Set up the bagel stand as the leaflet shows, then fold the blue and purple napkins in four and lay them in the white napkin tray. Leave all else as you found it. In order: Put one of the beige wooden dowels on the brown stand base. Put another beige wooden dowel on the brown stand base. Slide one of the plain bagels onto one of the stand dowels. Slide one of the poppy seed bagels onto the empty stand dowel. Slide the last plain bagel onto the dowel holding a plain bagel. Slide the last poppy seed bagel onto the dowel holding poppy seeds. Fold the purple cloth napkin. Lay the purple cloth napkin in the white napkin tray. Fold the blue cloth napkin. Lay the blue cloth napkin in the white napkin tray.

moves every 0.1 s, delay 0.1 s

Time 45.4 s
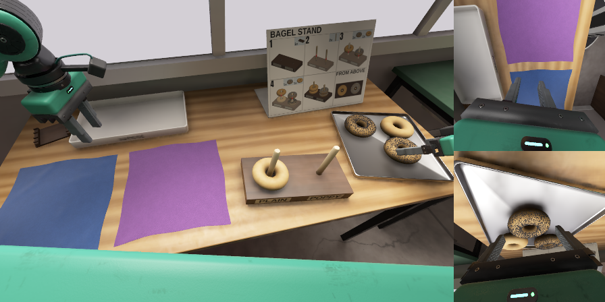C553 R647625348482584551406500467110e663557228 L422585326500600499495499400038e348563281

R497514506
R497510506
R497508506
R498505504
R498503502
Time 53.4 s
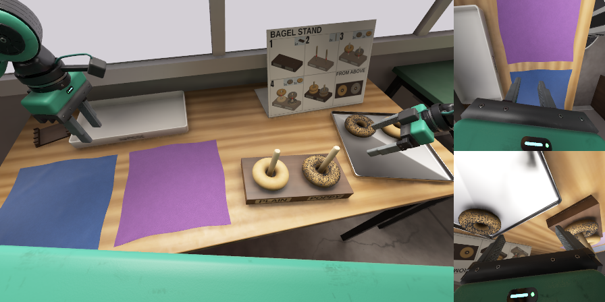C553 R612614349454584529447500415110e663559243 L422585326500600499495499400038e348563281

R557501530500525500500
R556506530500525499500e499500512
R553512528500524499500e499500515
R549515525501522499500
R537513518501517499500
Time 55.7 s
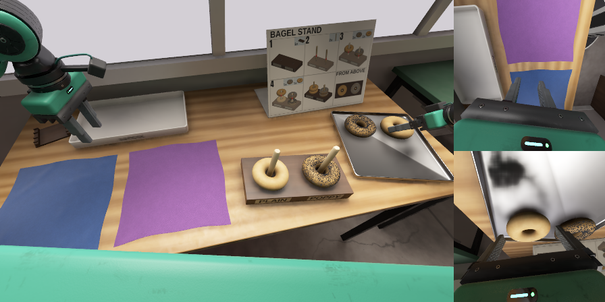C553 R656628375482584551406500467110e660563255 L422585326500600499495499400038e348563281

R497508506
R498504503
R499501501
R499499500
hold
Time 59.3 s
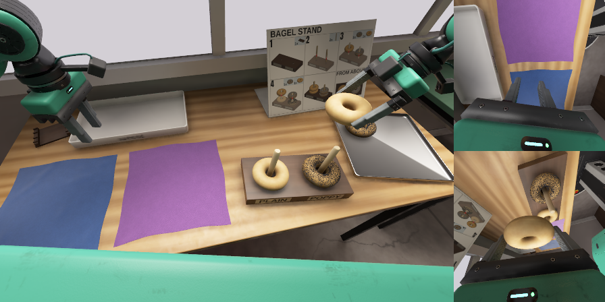C553 R569579340446584500502501400099e657554267 L422585326500600499495499400038e348563281

R448498476500478501500
R448512476500478501500
R450520476500479501500e477505538
R453522477500480500500e476505537
R461518480500483500500
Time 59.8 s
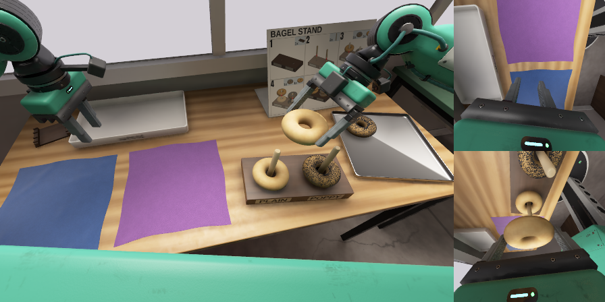C553 R539585326452584475547501411099e644555292 L422585326500600499495499400038e348563281

R473512486500488501500
R485506492500493501500
R495502496
hold
hold
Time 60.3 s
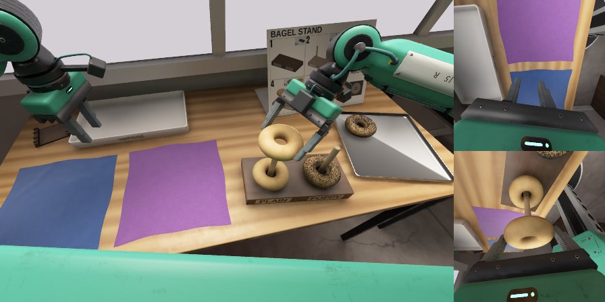C553 R531589322455584469557501418099e639557298 L422585326500600499495499400038e348563280

hold
hold
hold
R502499499
hold
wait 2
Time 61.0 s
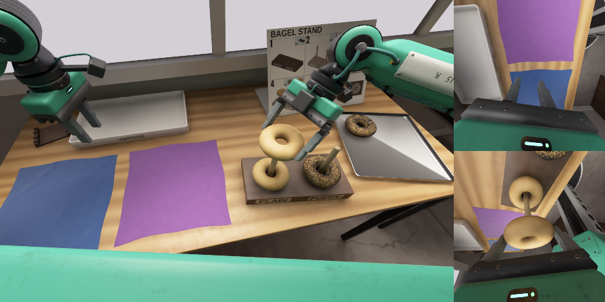C553 R531589322455584469557501418099e639557298 L422585326500600499495499400038e348563280

R500503498
R500510498
R501521498
R501532498
R501539498e500516498
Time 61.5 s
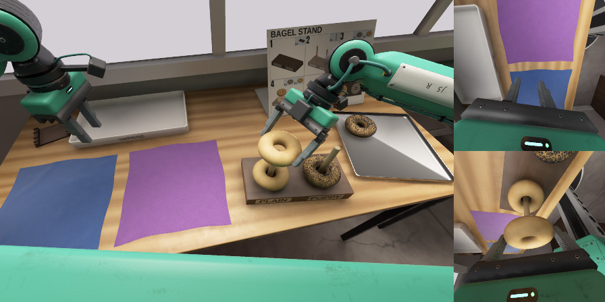C553 R531598321454584469557501418099e640562297 L422585326500600499495499400038e348563281

R501540499e500515498
R500533499e499514499
R500524499e500510499
R501514499
R501507499
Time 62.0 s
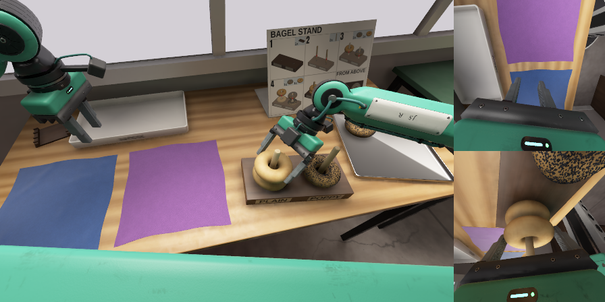C553 R531614321454583469557501418099e640568296 L422585326500600499495499400038e348563280

hold
hold
hold
R500500499500500500511
hold
hold
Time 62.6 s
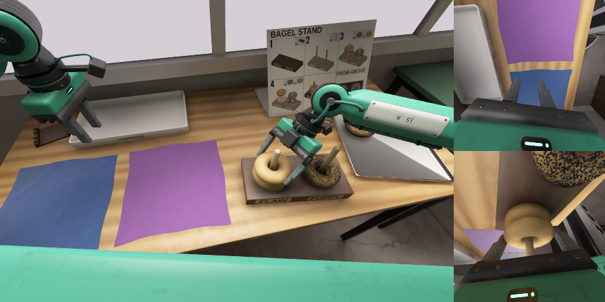C553 R531616321455583469557500418110e640569296 L422585326500600499495499400038e348563280

hold
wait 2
R503493501
R506486503500501500500
R513475507500504500500
R520466511500507500500
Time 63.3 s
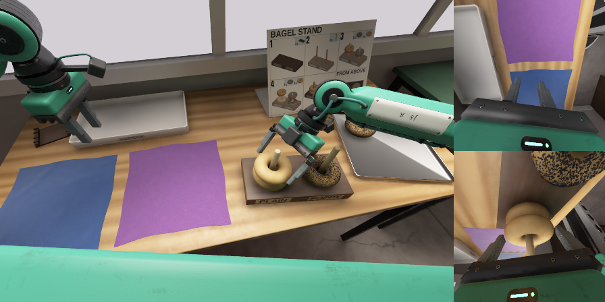C553 R532613322454583469556500417110e640567296 L422585326500600499495499400038e348563280

R526459515500511500500
R531456517500515499500
R533455518500517500500
R533457519500517500500e514482478 Le501502502
R535469520500517500500e512487479
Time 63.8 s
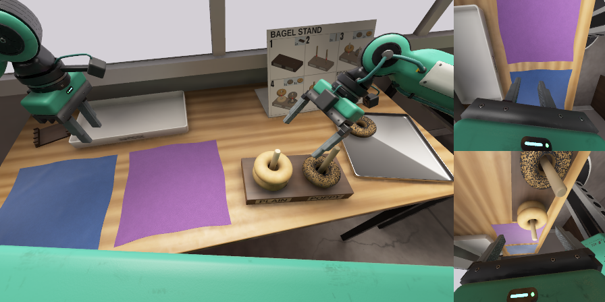C553 R549588332448584483532500405110e650556283 L422585326500600499495499400038e348563281

R538483521500517500500e512494477
R542503522500517499500
R545518524500517499500
R546526524500518500500
R546528524500518500500
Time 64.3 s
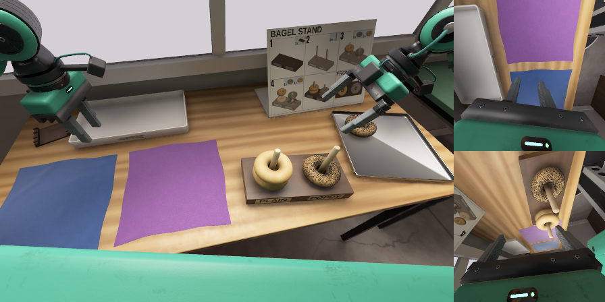C553 R571587345445584500500500400110e657557269 L422585326500600499495499400038e348563281

R546528524500517499500
R546528525500517499500
R547528525501518499500e504503488
R547528524501518499500e502502493
R547528524501517499500
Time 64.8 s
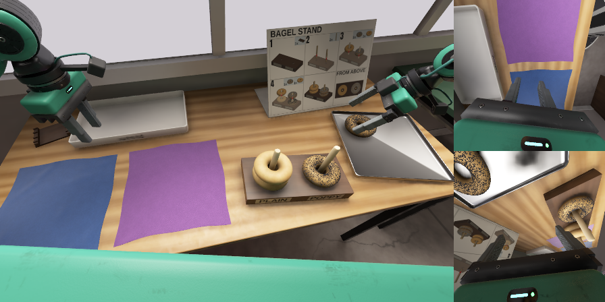C553 R598603360449584518466500406110e659560262 L422585326500600499495499400038e348563281

R546528524500517500500
R545527524500517500500
R541525522501516499500
R530518516501512499500
R518510510500508499500
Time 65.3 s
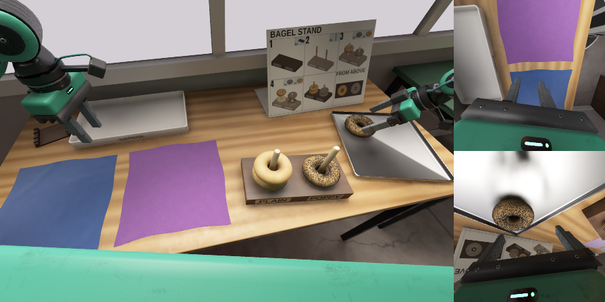C553 R620617372456584532441500419110e659563262 L422585326500600499495499400038e348563281

R508504504
hold
R500499500501500500500
hold
R499499499
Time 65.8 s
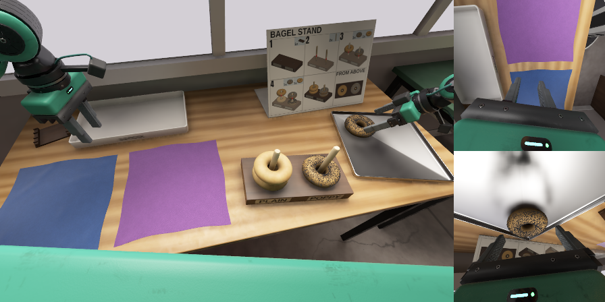C553 R625621375459584535435500424110e658564263 L422585326500600499495499400038e348563281

hold
R499503500
R498508502
R497514505
R496518507
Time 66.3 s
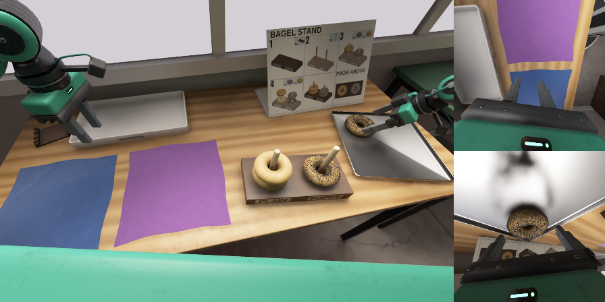C553 R625624376459584535435500424110e658565265 L422585326500600499495499400038e348563281

R494517507
R493513505
R494508504
R496505502e498498506
Re499497503
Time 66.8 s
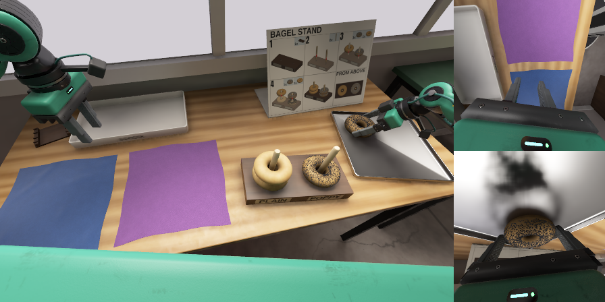C553 R622631379459584535435500424110e656568268 L422585326500600499495499400038e348563281

hold
hold
hold
R499499500500500500496
hold
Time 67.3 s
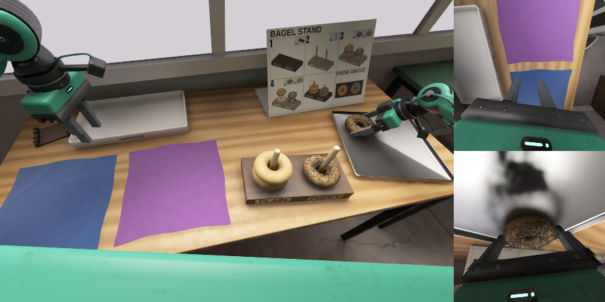C553 R622631379459584535435500424108e656567269 L422585326500600499495499400038e348563281

R500499499
R500499499500500500496
hold
R499499499500500500496
hold
R500499499500500500496
hold
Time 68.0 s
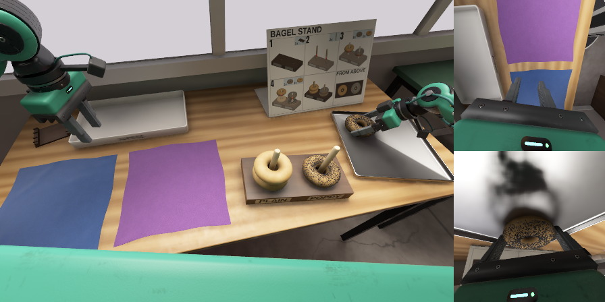C553 R622632379459584535435500424102e656567269 L422585326500600499495499400038e348563281

hold
R499493499
R497485497500499500506
R491474491500494500500
R483466484500489500500
R474463475500483500500
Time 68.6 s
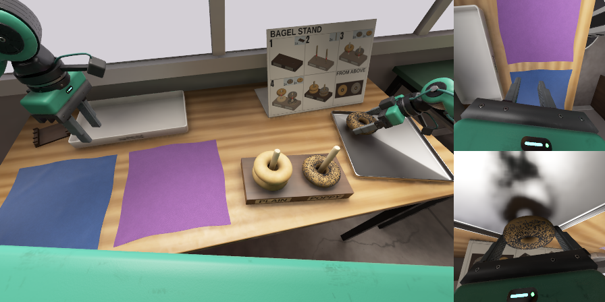C553 R620626378457584533438500421102e657565267 L422585326500600499495499400038e348563281

R467463468500477501500
R464463465500475501500
R463463464500475501500
R463463464499474500500
R464462464499474500500
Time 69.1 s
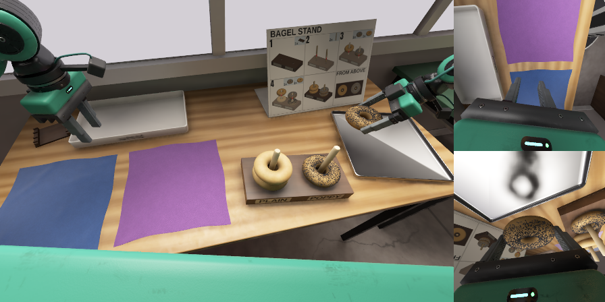C553 R603606361448584514474501403101e659561263 L422585326500600499495499400038e348563281

R464463464500475501500
R464464463500475501500e497491511
R464471462499474501500e496492513
R463480462499474501500e494496515
R463493462499475500500e494499515
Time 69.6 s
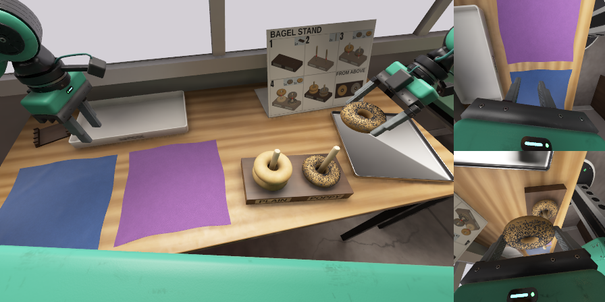C553 R582587339447584485527500404101e657557268 L422585326500600499495499400038e348563281

R465504464500477500500e494501515
R474507472500483501500
R483506481499489501500
R492503490
hold
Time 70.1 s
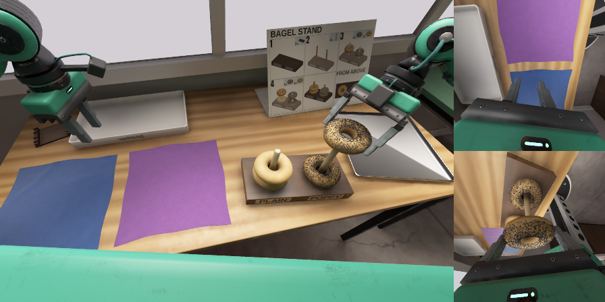C553 R568588325455584470556500417101e655557273 L422585326500600499495499400038e348563281

hold
R498500498
R496503496
R495510495
R496517494
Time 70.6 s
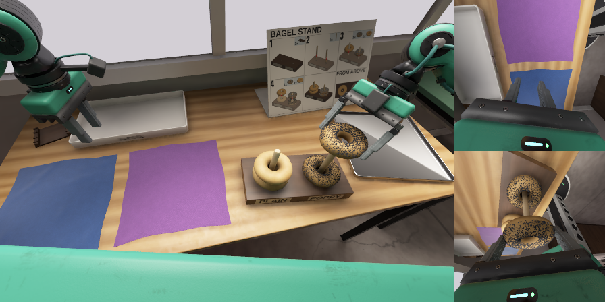C553 R566591323455584469556500417101e655558273 L422585326500600499495499400038e348563281

R498527495
R499536497
R499537499
R500533499
R500526499e499506501
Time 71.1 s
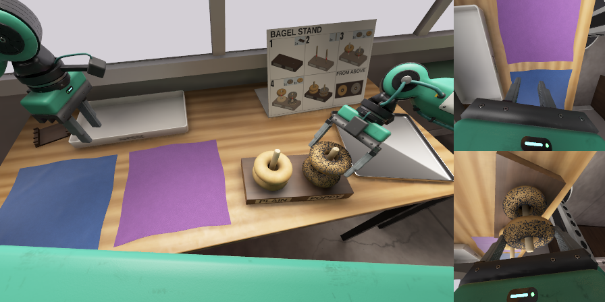C553 R566609322455583469556500417101e655564271 L422585326500600499495499400038e348563281

R500518499e499501502
R500510499e499501502
R500505499
hold
R500500498
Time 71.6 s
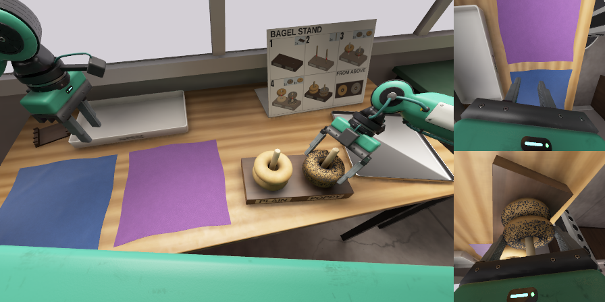C553 R566615322455584469556500417101e655564271 L422585326500600499495499400038e348563281

hold
hold
R500499499500499500510
hold
hold
R500500499
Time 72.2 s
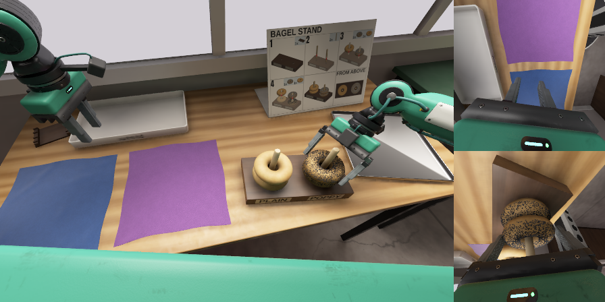C553 R566615322455584469557500418110e655565272 L422585326500600499495499400038e348563281

hold
hold
hold
R502493501 L502508497501498500514
R504485502500500500496 L505520494501496500500
R506472503 L508537489500494501500
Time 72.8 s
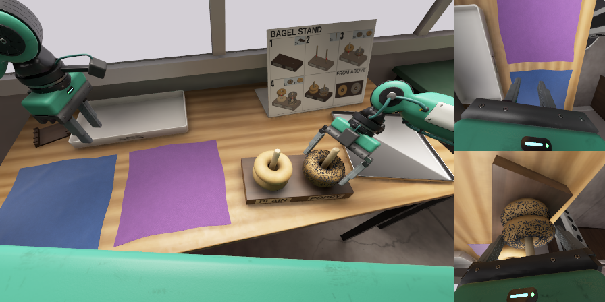C553 R566614322455584469557500418110e655564272 L422586326500600500497500400039e348564280

R506459504 L510550486500491501500
R504448503500500500496 L512555485500490500500
R501443500 L512553485500491500500
R500441499500500500496e496480507 L509540488501493500500
R499441499 L506525492501495499500
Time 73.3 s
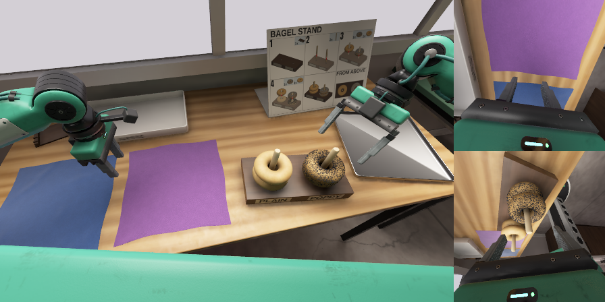C553 R569591324455584469557500418102e655559272 L428613319499600500512500401052e347571277

R494448497501501499496 L503512495
R487461494501502498500
R476484489501503496496
R464505484502505494500
R457519481503506492496e489494520
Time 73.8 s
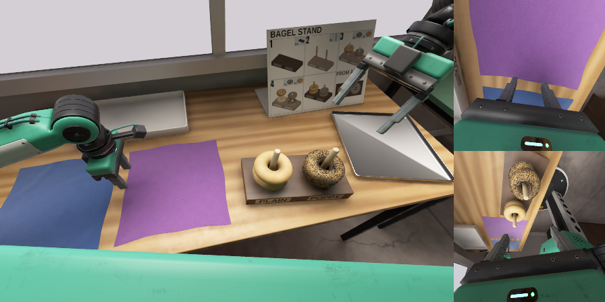C553 R563569322457586472554499416090e652550278 L430620317500600500517500401052e347574276

R454525479504506491500e485494526
R452527478504507491496e478493533
R452527479503507492500e474493537
R453527484503507492496e466492542
R453527491504507492500
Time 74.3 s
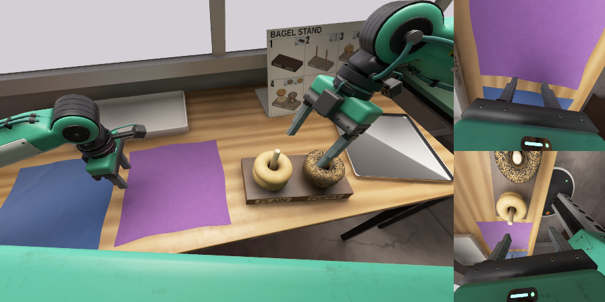C553 R535583310471594483541496409078e638545299 L430620317500600500517500401052e347574276

R453528503504507492496
R454528514504507491500
R454528520504507491496
R454528523504507492500e438498535
R455528524504507492496e438499529
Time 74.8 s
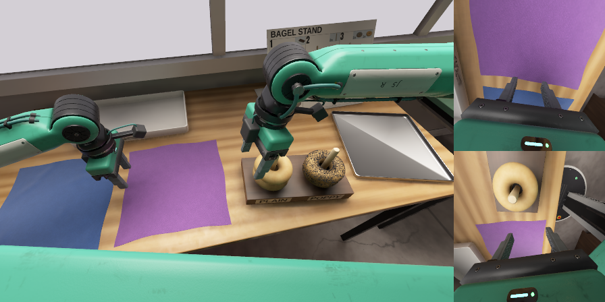C553 R509599315487599493528497404070e607543322 L430620317500600500517500401052e348573275

R456528524504507492500e438502524
R462530521504506493496
R471531516504505495500
R484527509502503497496
R494520504501501499500
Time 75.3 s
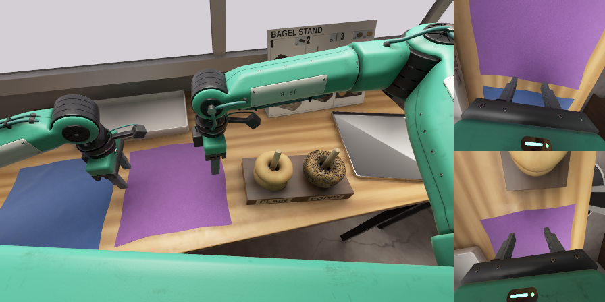C553 R490614326499600499518499402062e583545330 L430620317500600500517500401052e348574275

R499511501501500500496
hold
hold
R501499500
hold
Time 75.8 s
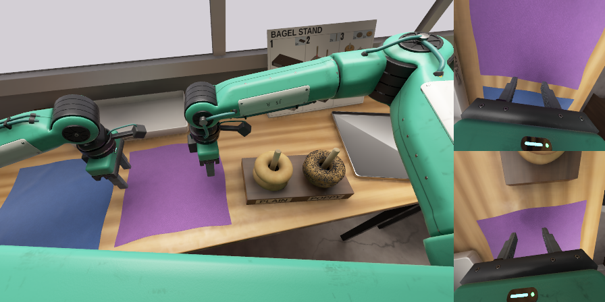C553 R488620327500600500517500401054e580548331 L430620317500600501517501401052e348574275

hold
R501499499500500500497
R501499499500500500497 L502498500
hold
L501499499
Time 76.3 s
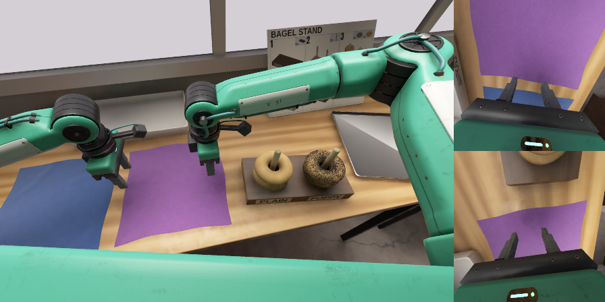C553 R488620327500600500517500401051e580548331 L430620317500600501517500401052e348574276

hold
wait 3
R502508498 L501508498
R502518497 L502518496
R502526497 L502526494499500501500
R502529497 L501529494
